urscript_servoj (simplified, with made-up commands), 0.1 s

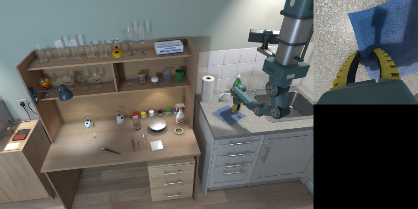R joints -7 -26 73 50 1 -96 -12, 368 -10 919, 0 1 -100, -33 94 1, 42. Torso joints 418. Base. Camera -960 1007 2132, 79 -17 -58, -25 -97 -5
servoj([-0.1280, -0.4543, 1.2667, 0.8752, 0.0130, -1.6840, -0.2102])
rq_move(139)
set_torso([0.418])
set_base([0.000, 0.000, 0.0000])

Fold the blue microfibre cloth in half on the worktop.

servoj([-0.1322, -0.4598, 1.2628, 0.8766, 0.0040, -1.6747, -0.2071])
rq_move(250)
set_base([0.000, 0.000, -0.0001])
